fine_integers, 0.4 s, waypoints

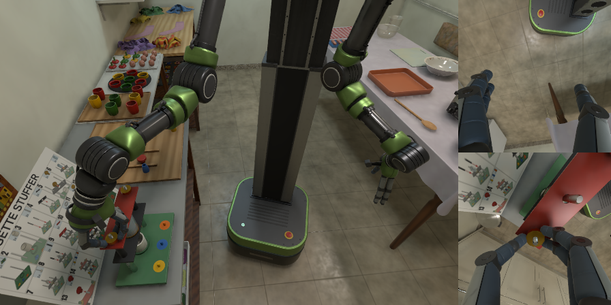R 689 -366 229, 0 0 -100, -88 48 0, 20, tips 0 -20 145, 12 18 147, -12 17 147. L 170 390 24, 0 0 -100, -100 0 0, 126, tips 0 75 145, 12 -74 147, -12 -74 147. Base. Camera 896 3 809, -68 -19 -70, -26 97 -2
68946,-36637,22893,-16065,26982,31,2049,0,-2007,14542,1151,1765,14662,-1152,1741,14706,17049,38978,2398,22245,-22177,32,12610,0,7518,14543,1152,-7408,14653,-1152,-7408,14653,0,0,0

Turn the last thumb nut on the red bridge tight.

68865,-36773,22903,-10388,29675,-25,294,0,136,13573,1152,135,14055,-1152,-56,13952,17069,38986,2397,22249,-22182,46,12610,0,7520,14542,1152,-7410,14652,-1152,-7410,14652,-9,8,2
